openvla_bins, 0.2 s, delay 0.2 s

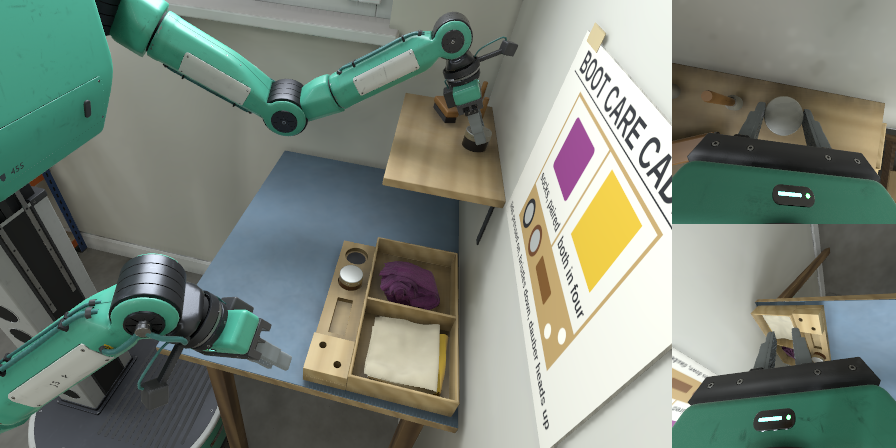R -88 195 566, 57 55 61, -79 14 60, 24. L 308 -199 849, 43 74 51, -22 64 -74, 54. Base. Camera 731, 7 -74 -66

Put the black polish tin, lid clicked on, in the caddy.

129 128 128 128 128 128 55 117 122 117 127 130 126 102 128 128 128
